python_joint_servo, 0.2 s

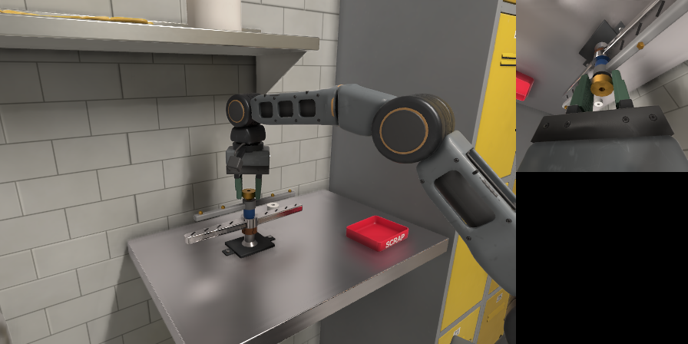R joints 0 36 60 0 85 52, 610 0 141, 0 0 -100, 79 62 0, 32. Torso joints 347. Base. Camera 128 520 400, 63 -72 -29, -75 -66 -1
arm.servo_j([-0.001, 0.624, 1.040, 0.000, 1.479, 0.904])
arm.gripper.move(0.032)
torso.move(0.347)
base.move(0.000, 0.000, 0.000)

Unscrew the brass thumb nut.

arm.servo_j([0.002, 0.619, 1.045, 0.006, 1.473, 0.421])
arm.gripper.move(0.001)
